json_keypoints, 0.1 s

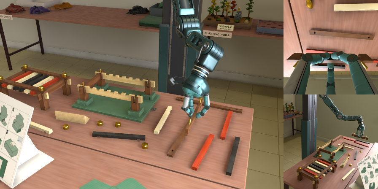R 552 237 890, 0 0 -100, -87 49 0, 9, tips 0 -11 149, 9 5 149, -15 8 152. Base. Camera 1479 405 1466, -82 -33 -47, -38 93 0
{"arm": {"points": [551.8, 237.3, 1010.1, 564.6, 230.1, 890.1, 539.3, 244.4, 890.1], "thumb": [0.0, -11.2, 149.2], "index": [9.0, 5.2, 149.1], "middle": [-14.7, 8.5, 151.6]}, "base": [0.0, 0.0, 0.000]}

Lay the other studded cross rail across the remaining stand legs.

{"arm": {"points": [524.3, 195.7, 1021.0, 533.0, 191.8, 901.0, 515.6, 201.7, 901.1], "thumb": [0.0, -7.6, 147.5], "index": [1.9, 1.2, 145.3], "middle": [-1.9, 1.1, 145.2]}, "base": [-0.1, 0.0, 0.000]}
